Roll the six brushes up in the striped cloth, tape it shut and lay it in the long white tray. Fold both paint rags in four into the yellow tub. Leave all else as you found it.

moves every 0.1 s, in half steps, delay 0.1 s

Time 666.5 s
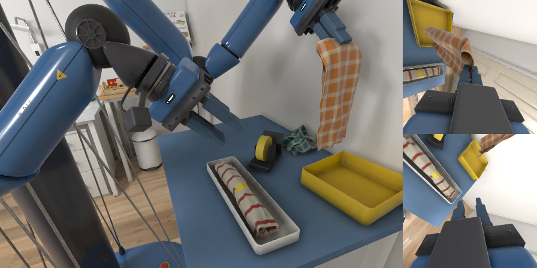C525 R511539325571570509570431482029e406543303 L574512359528570434527428436008e497525406

B503495487
hold
hold
hold
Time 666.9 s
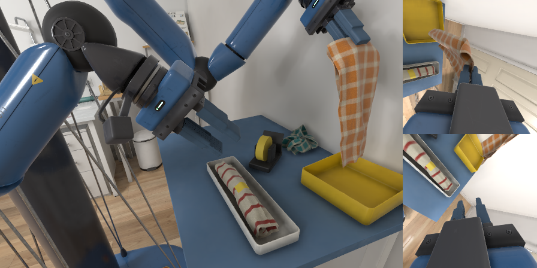C525 R510539319572570506569431480029e404543299 L574512352526569433525428435008e500525397

hold
hold
hold
hold
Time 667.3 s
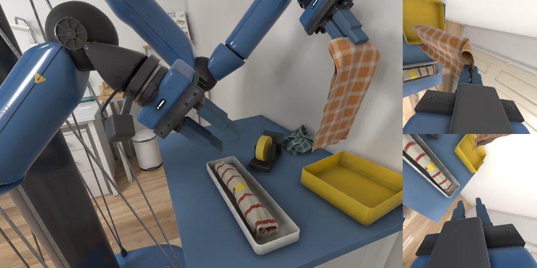C525 R510539320572570506569431480029e404543300 L574512352526569433525428435008e500525398

hold
hold
hold
hold
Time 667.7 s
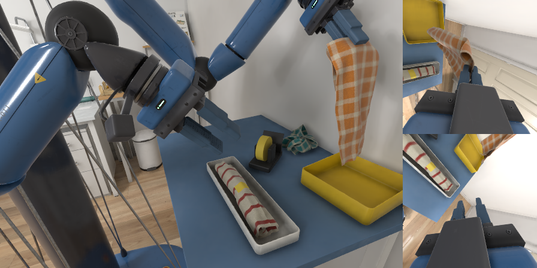C525 R510539320572570506569431480029e404543299 L574512352526569433525428435008e500525398

hold
hold
hold
hold
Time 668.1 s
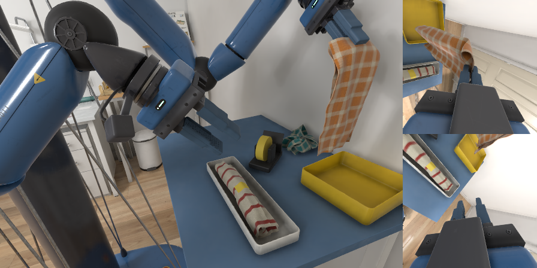C525 R510539320572570506569431480029e404543299 L574512352526569433525428435008e500525398

hold
hold
hold
hold
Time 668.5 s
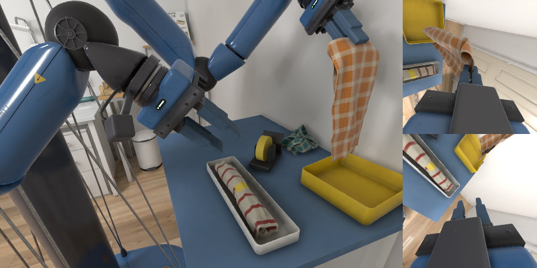C525 R510539320572570506569431480029e404543299 L574512352526569433525428435008e500525398

hold
hold
hold
hold
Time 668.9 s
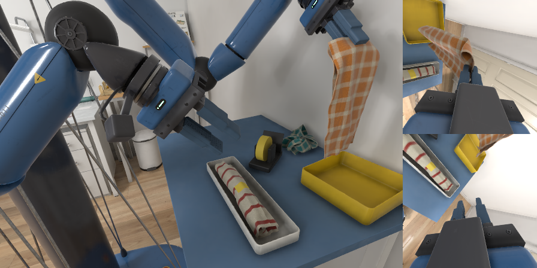C525 R510539320572570506569431480029e404543299 L574512352526569433525428435008e500525398

hold
hold
hold
hold
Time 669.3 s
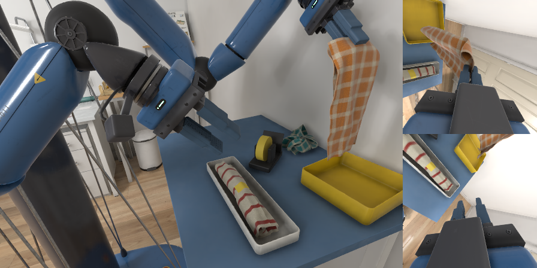C525 R510539320572570506569431480029e404543299 L574512352526569433525428435008e500525398

hold
hold
hold
hold
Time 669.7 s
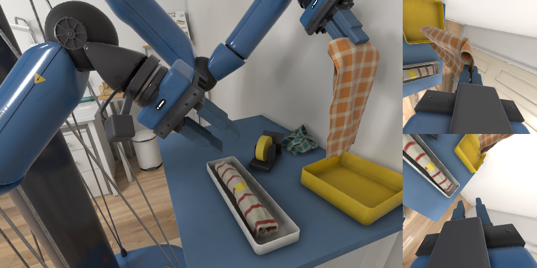C525 R510539320572570506569431480029e404543299 L574512352526569433525428435008e500525398

hold
hold
hold
hold
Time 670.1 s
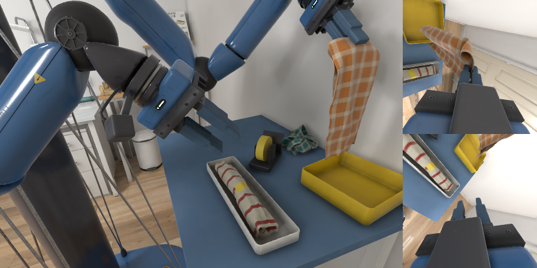C525 R510539320572570506569431480029e404543299 L574512352526569433525428435008e500525398

hold
hold
L513512514502500502500
L528524529504502501500
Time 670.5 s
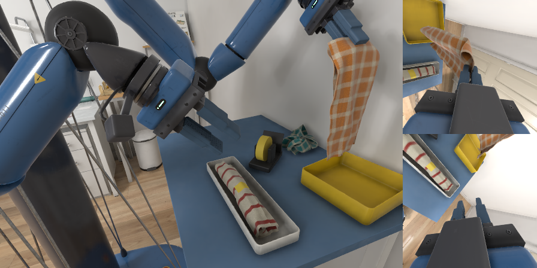C525 R510539320572570506569431480029e404543299 L574512352526569433525428435008e500525398

L533526534506502501500
L531526532507502503500
L528528527507502503500
L524528526506502501500
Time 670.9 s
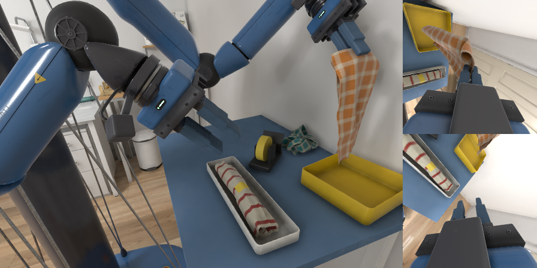C525 R510539320572570506569431480029e404543299 L581519359523573435525431432008e503523400

L519528521506502501500
L514528518505500503500
L511528514505500503500
L506528511504502501500
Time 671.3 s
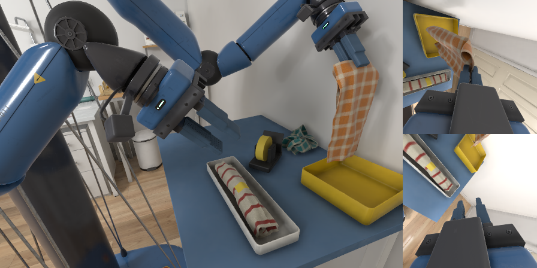C525 R510539320572570506569431480029e404543299 L585525364521576438525435429008e504521402

L504528507504500501500
L501532506504500501500
L501532504504500501500
L501532504
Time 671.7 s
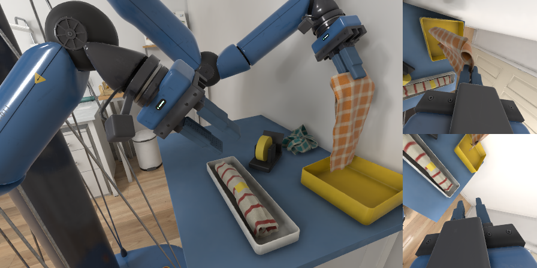C525 R510539320572570506569431480029e404543299 L586532366520578441525437426008e504522402

L501532504504500499500
L501530506504500501500
L501528504504500501500
L500528502
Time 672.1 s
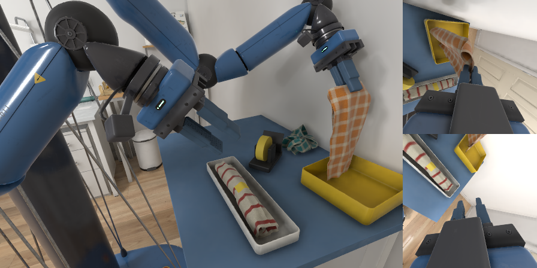C525 R510539320572570506569431480029e404543299 L587539366519580443526440425008e502523402

L502526500502498502500
L502522500504498501500
L505518495
L506518491502498502500
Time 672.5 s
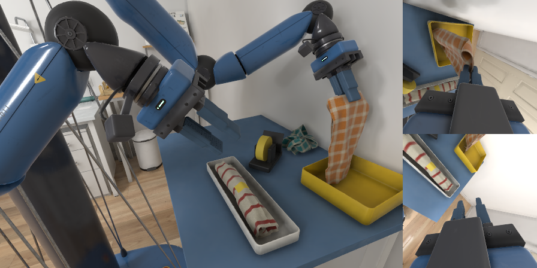C525 R510539320572570506569431480029e404543299 L587545366519581445527442423008e501524401

L505518487502498502500
L507516484502498500500
L508516480502498502500
L510516478502498502500
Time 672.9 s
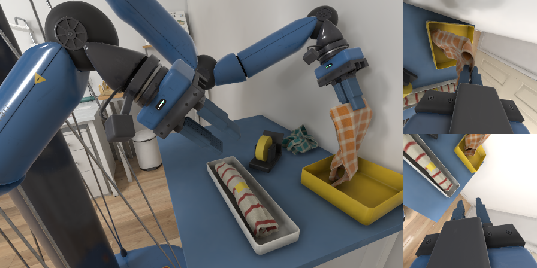C525 R510539320572570506569431480029e404543299 L589549363519582447528443423008e501524400

L510514478504498499500
L510514478504496499500
L510514478
L509512476502498502500
